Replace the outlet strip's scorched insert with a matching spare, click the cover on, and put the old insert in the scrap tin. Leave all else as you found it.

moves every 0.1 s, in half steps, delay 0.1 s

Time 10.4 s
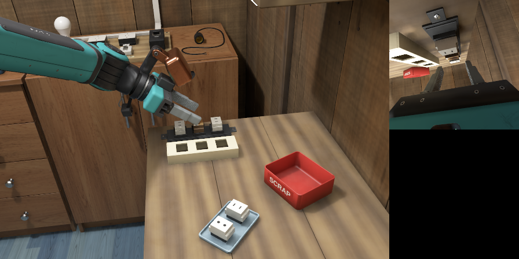C533 R495608433580559507491500600053

R504528498
hold
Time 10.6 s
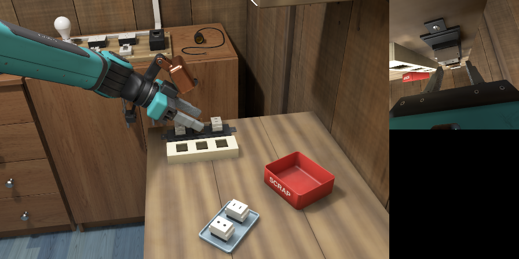C533 R496613433580559507491500600053

R500504498
hold
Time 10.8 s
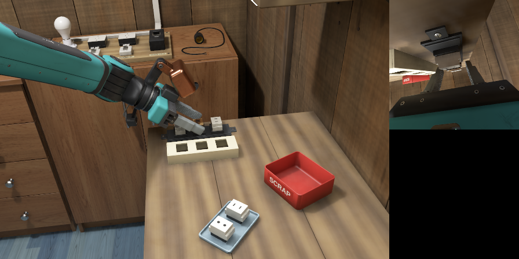C533 R497614433580559507491500600053

R498498498500500500471
hold
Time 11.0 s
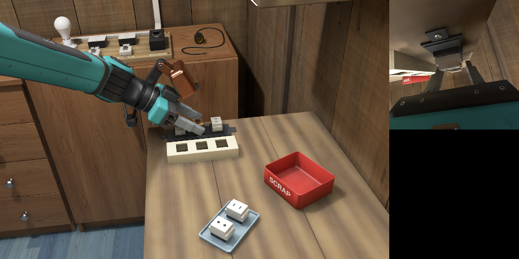C533 R497615433580559507491500600053

hold
R500498498
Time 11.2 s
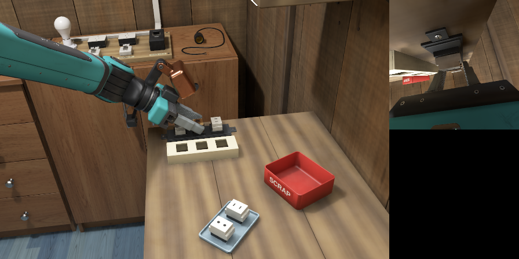C533 R496615433580559507491500600036

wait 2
R500484498
R500470496
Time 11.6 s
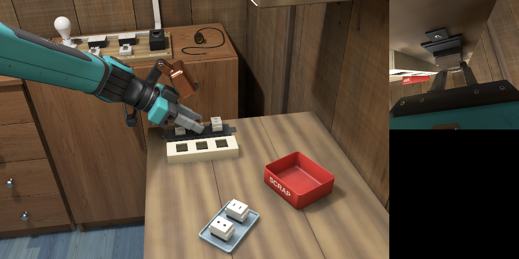C533 R496615433580559507491500600036

R510448481
R520438460
